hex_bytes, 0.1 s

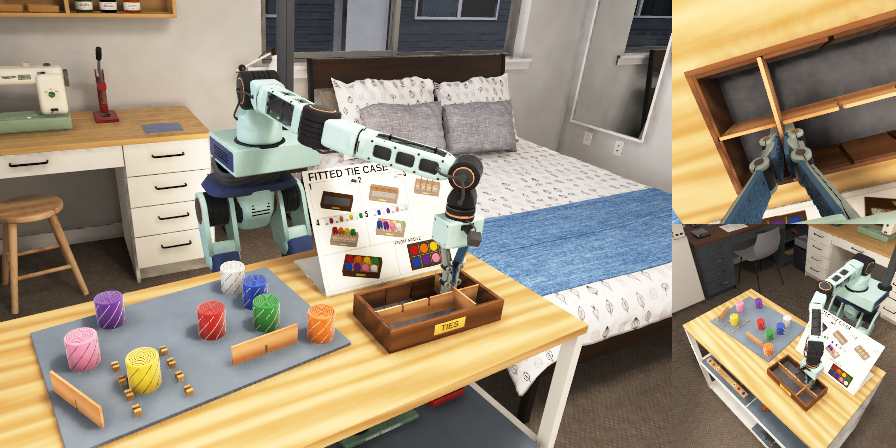R 286 646 1077, 0 100 0, -89 0 -45, 3. Base. Camera 1474, 2 42 91, 100 -4 0

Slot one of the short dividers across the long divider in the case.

80080081C800800800FFF800800800
